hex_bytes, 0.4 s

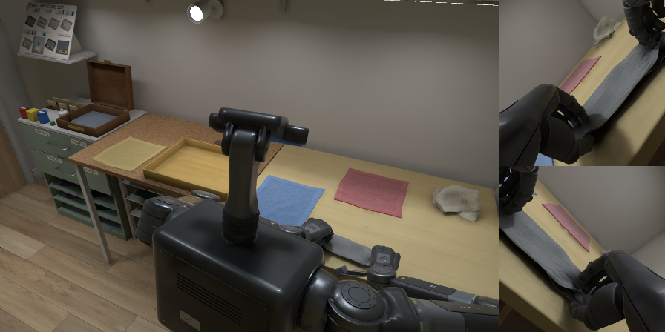R 386 825 716, 27 89 36, 29 -44 85, 19, tips 15 30 124, 21 63 125, 4 64 125, -13 64 122, -27 66 109. L 237 826 822, 26 89 37, -72 44 -55, 18, tips 15 -30 124, 21 -63 125, 4 -64 125, -13 -64 122, -28 -66 109. Base. Camera 1602, 0 54 84, 100 1 0

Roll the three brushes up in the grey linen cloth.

80C7AC80DA548A9805CE180080080080080080080080080080080080080080080081C8507FA5AE89C7F4F4480E7847E68018367F37FF8157F680083A800800834800800800800
